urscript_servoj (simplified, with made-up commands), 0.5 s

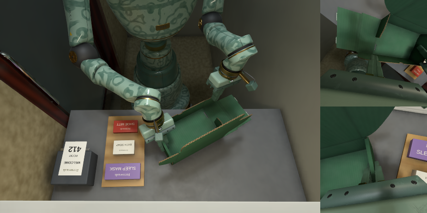R joints 42 17 -47 78 47 -81 52, 587 -130 890, 49 9 -87, 20 -98 0, 9. L joints 28 -9 -10 97 63 -145 85, 482 100 954, 15 -19 -97, 19 -96 22, 0. Torso joints 415. Base. Camera 761 -179 1597, -42 10 -90, 28 96 -2
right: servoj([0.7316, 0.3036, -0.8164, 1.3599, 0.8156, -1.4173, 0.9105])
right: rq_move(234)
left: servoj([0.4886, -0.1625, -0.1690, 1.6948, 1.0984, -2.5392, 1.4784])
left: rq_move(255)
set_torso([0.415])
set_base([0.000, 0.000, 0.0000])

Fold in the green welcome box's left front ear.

right: servoj([0.7307, 0.2985, -0.8192, 1.3532, 0.8147, -1.4198, 0.9135])
right: rq_move(255)
left: servoj([0.3409, 0.0102, -0.2698, 1.7824, 1.1898, -2.4228, 1.4994])
set_base([0.000, 0.000, -0.0001])
